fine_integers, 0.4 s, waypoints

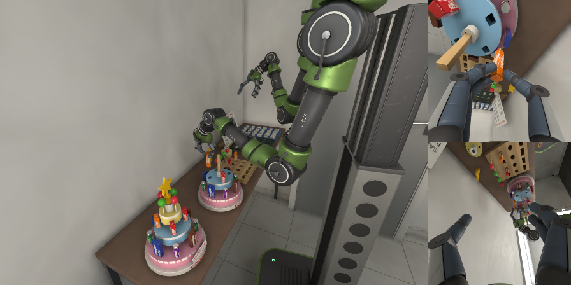R 409 -439 1262, 31 53 -79, -87 50 0, 100, tips 0 -59 146, 12 58 147, -12 58 147. L 520 -32 1047, 0 -31 -95, 100 4 -1, 10, tips 0 13 145, 12 -13 146, -12 -13 147. Base. Camera 172 773 1514, 32 -85 -42, -94 -34 -5
40921,-43900,126222,-12670,21927,4388,9973,0,-5894,14573,1151,5789,14674,-1151,5789,14673,52004,-3153,104666,20074,20996,-3261,953,0,1345,14463,1152,-1290,14621,-1151,-1347,14668,0,0,0

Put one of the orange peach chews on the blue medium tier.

40913,-43912,126219,-12671,21932,4383,10013,0,-5955,14572,1152,5755,14697,-1151,5756,14697,49784,2359,104645,21801,19139,-3645,0,0,499,14097,1152,-691,14410,-1152,-547,14368,6,-4,-2
